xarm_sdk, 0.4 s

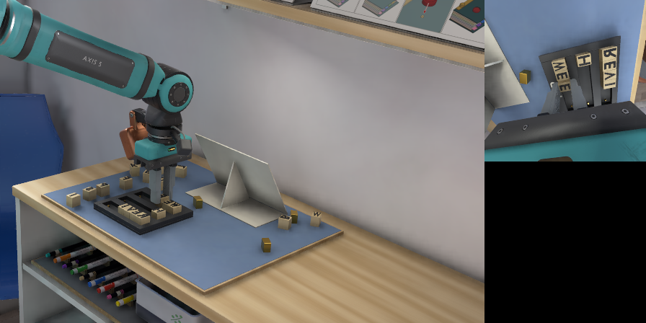R 623 -79 824, 0 0 -100, -100 4 0, 21. Camera -392 -1174 1490, 70 61 -36, 68 -73 7
arm.set_servo_cartesian([623.1, -79.1, 824.1, 179.8, 0.0, -92.2])
arm.set_gripper_position(161)

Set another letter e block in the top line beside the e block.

arm.set_servo_cartesian([622.9, -81.2, 817.9, 179.8, 0.0, -92.2])
arm.set_gripper_position(0)
